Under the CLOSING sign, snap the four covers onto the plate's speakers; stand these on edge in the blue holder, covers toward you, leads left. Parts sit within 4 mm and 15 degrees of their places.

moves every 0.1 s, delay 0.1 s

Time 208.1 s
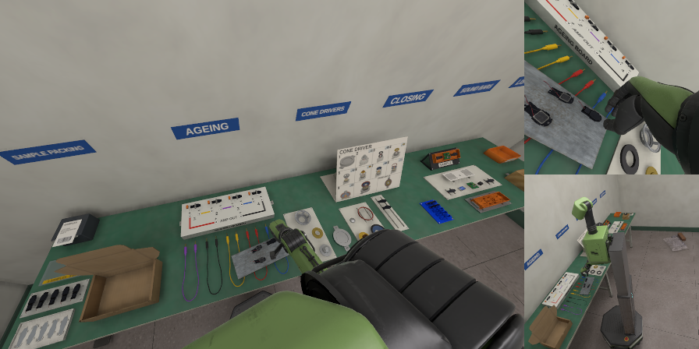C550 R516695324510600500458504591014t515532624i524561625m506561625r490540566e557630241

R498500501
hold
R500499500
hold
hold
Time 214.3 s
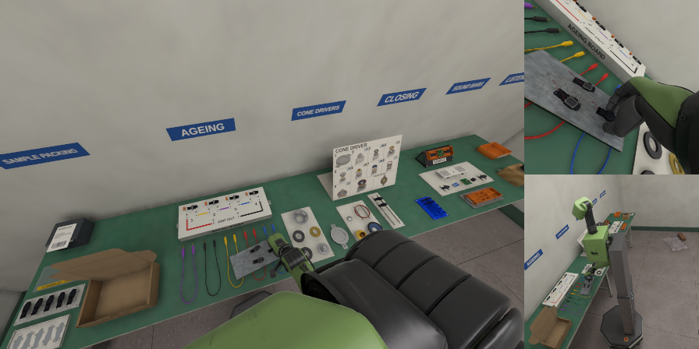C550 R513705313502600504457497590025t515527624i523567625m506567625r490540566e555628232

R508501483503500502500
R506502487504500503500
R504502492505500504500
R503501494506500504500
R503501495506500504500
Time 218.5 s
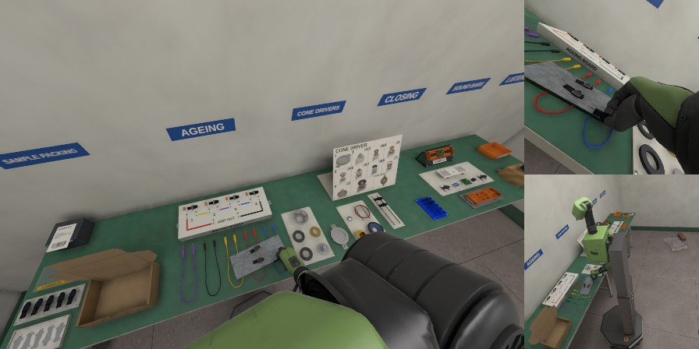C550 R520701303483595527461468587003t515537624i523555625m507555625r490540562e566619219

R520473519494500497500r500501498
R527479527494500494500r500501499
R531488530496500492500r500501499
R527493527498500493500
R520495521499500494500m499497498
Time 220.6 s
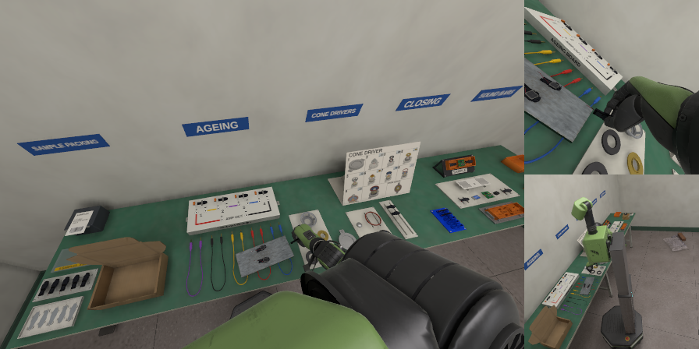C550 R537688319497599517457483589003t515537624i524555625m506555625r490542559e588612236

B500500556
R499500500 B500500561
B500500566
B500500570
B500500574
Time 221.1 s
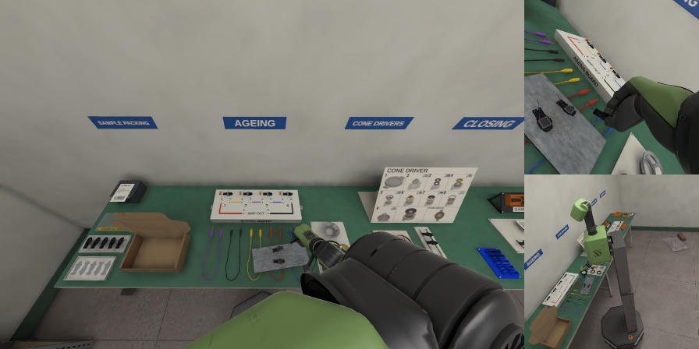C550 R537688319497599517457483589003t515537624i524555625m506555625r490542559e588613236

B500500578
B500500580
B500500582
B500500584
B500500584
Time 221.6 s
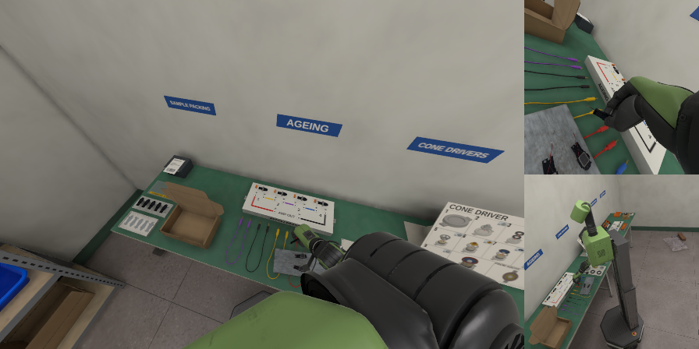C550 R537688319497599517457483589003t515537624i524555625m506555625r490542559e588613236

B500500583
B500500583
B500500582
B500500580
B500500577
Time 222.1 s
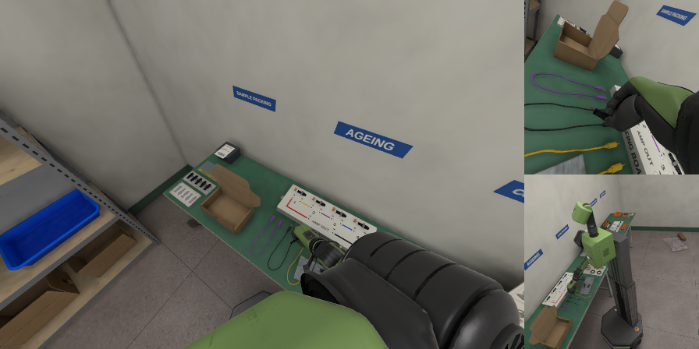C550 R537688319497599517457483589003t515537624i524555625m506555625r490542559e588613236

B500500573
B500500568
Rt501506498 B500500564
B500500559
B500500553
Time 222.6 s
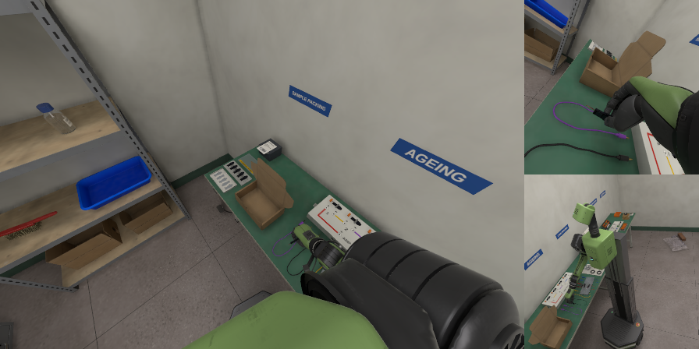C550 R537688319497599517457483589003t515537624i524555625m506555625r490542559e588613236

Rm500498499 B500500547
B500500540
B500500533
B500500526
B500500519
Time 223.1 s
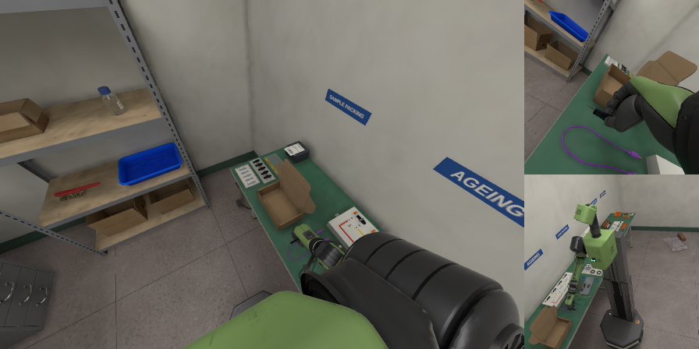C550 R537688319497599517457483589003t515537624i524555625m506555625r490542559e588613236

R501500500 B500500512
hold
B496500500
B491500499
B484500499
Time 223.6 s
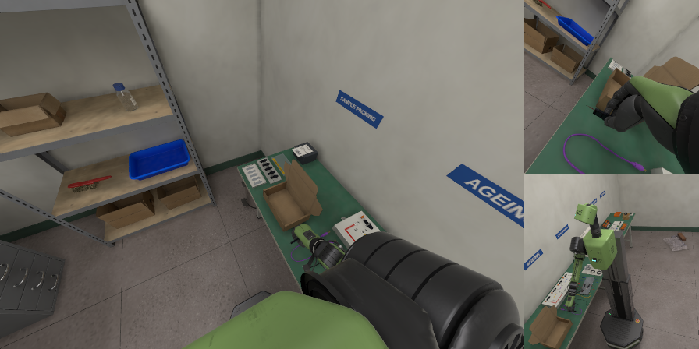C550 R538688319497599517457483589003t515537624i524555625m506555625r490542559e588612236

B478500500
B471500500
B466500500
B460500500
B455500500
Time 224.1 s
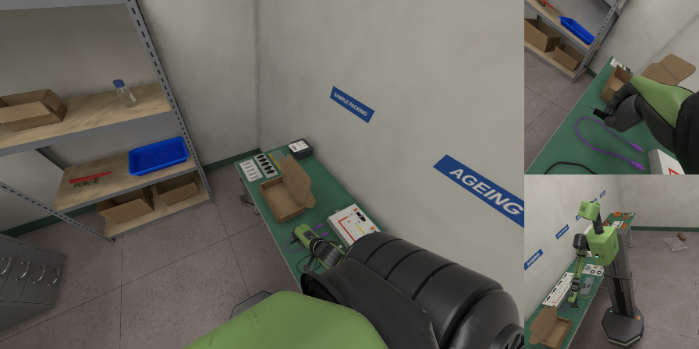C550 R538688319497599517457483589003t515537624i524555625m506555625r490542559e588612236

B450500500
B446500500
B441500500
B438500500
B435500500
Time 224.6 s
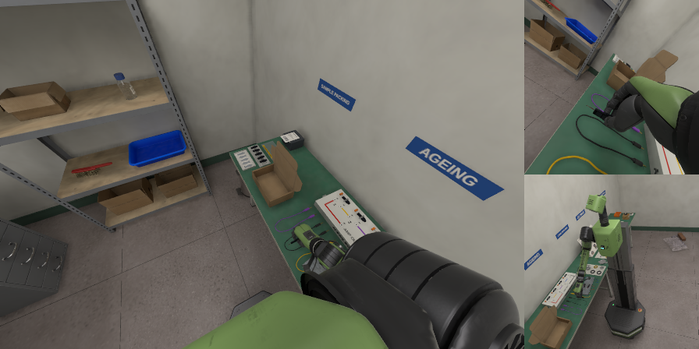C550 R538688319497599517457483589003t515537624i524555625m506555625r490542559e588612236

B432500500
B429500500
B428500500
B427500499
B427500499
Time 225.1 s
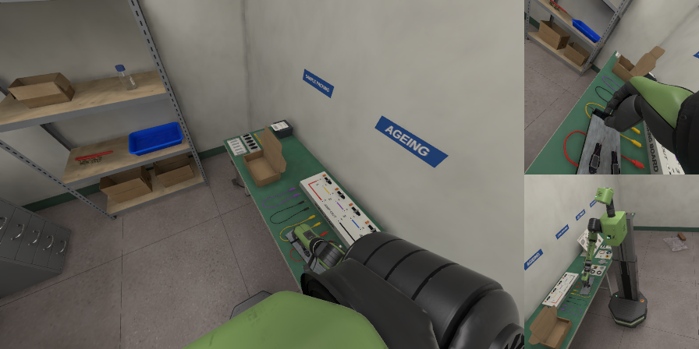C550 R537688319497599517457483589003t515537624i524555625m506555625r490542559e588613236

B427500500
B428500500
B429500500
B430500500
B432500500
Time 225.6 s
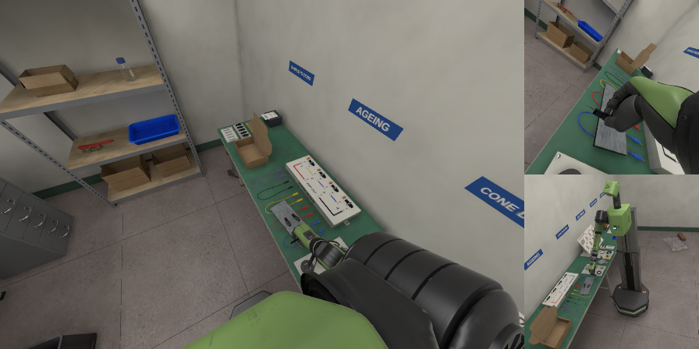C550 R537688320497598517457483589003t515537624i524555625m506555625r490542559e588613236

B435500500
B438500500
B441500500
B446500500
B451500500
